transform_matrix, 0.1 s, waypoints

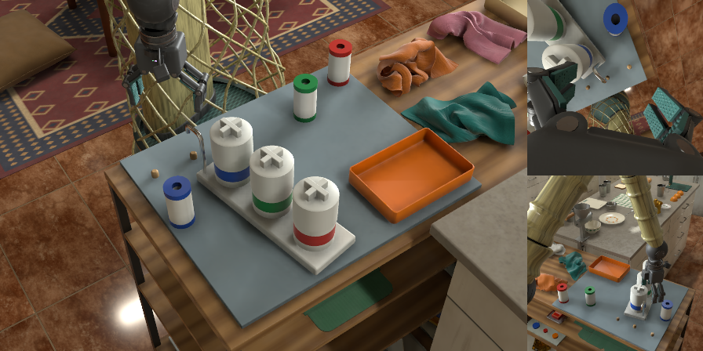R 476 -611 1037, -1 0 -100, -90 -44 1, 112. Camera 1243 -1318 1940, -41 53 -74, 81 59 -2
matrix: 0.435 -0.900 -0.008 0.476 -0.900 -0.435 0.004 -0.611 -0.007 0.006 -1.000 1.037; gripper: 0.112

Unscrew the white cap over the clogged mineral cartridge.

matrix: 0.203 -0.979 -0.006 0.493 -0.979 -0.203 0.008 -0.597 -0.009 0.004 -1.000 1.043
